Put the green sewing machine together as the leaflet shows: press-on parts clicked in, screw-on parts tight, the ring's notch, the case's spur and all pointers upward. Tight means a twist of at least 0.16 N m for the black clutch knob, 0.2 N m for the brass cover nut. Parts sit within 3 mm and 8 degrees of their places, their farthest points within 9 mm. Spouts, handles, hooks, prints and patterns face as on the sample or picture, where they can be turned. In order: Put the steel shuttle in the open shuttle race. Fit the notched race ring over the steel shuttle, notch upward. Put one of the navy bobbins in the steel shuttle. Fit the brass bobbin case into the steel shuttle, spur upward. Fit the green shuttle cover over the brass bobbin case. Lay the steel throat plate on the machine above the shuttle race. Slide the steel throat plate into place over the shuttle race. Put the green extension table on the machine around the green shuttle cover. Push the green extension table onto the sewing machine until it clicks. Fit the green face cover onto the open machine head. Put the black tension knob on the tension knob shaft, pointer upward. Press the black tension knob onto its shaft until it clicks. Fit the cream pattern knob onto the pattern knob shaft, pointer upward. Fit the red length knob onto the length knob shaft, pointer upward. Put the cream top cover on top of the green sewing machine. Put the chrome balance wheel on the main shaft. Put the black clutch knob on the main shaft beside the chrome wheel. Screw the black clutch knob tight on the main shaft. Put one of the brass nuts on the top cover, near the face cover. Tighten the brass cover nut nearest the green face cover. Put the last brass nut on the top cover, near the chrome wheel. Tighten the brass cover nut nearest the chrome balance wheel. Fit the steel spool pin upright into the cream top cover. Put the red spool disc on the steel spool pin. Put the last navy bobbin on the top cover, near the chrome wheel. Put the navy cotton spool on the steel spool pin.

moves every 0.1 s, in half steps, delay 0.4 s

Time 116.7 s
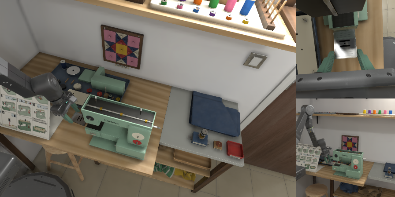C551 R432699374530595499475507403055e387559353

R508498497
R505500496498502497500
R505500496499500496500
R503500498499500496500
R503500498
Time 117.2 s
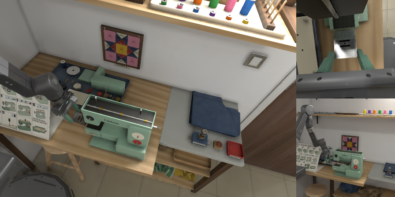C551 R433699374531595498475506403055e387560353

R505500496499500496500
R506502495501500494500
R508502497499500493500
R508502497498500494500
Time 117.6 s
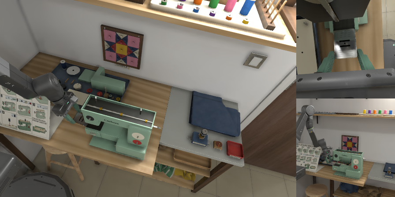C551 R434699374533594497474506404055e388560353

R508502497498500494500
R508502497499500493500
R508502497498500491500
R508502497498500491500
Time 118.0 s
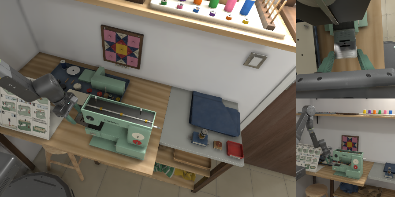C551 R436700373536593497475506403055e390561353

R508502497499500493500
R509502495499500493500
R509502495498500491500
R509502495497500492500
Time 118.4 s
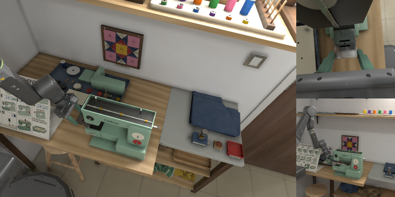C551 R438701373542591495475506403055e393563354

R509502495498500494500
R510502497499500493500
R509502495498500491500
R509502495498500491500
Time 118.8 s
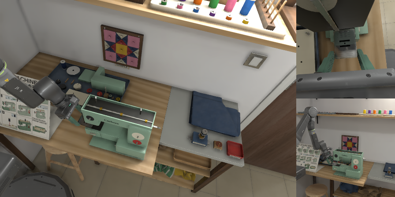C551 R441702372547588494475506403055e396564354

R508502497499500493500
R508502497498500494500
R505500496
hold
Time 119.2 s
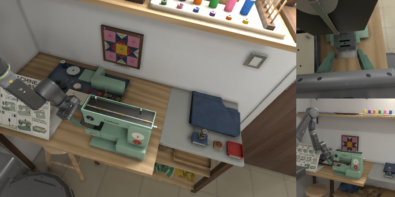C551 R443702372551586493475506403055e397566355

hold
hold
R499500498500500497510
R497500500500500497509
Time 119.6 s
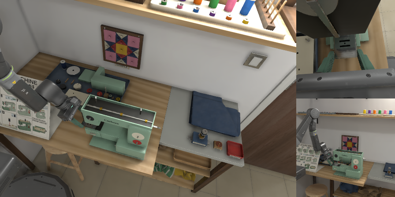C551 R445703371554584492476506403055e399567356

R493500501501500502500
R487498503502500506500
R475500504506500511500
R465502507507498515500
R469502506505498514500
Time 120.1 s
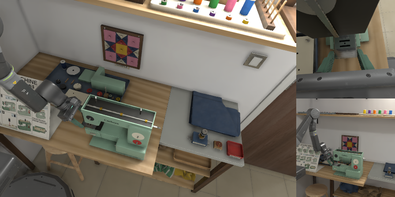C551 R445703371555583492476506403059e399567356

R481500505506500508460
R493500501507500502460
R499502498509500498460
R499502498511500494476
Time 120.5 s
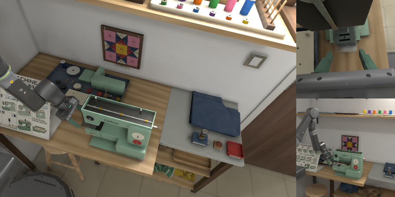C551 R440704372548587495476508403064e397566355

R497504500511500494500
hold
R499500498503500500500
hold
